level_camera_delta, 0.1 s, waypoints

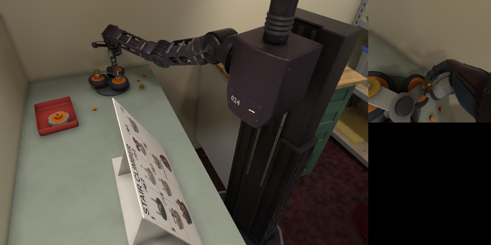R -330 639 1194, -1 100 -1, -22 1 98, 18, tips 11 24 104, 20 54 105, 5 56 105, -8 36 47, -18 35 43. Base. Camera 746, 2 65 76, 100 -2 0

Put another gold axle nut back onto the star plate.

R500501500500534499486t501506499i499498500m500496499r500499501l501499501 B500500500
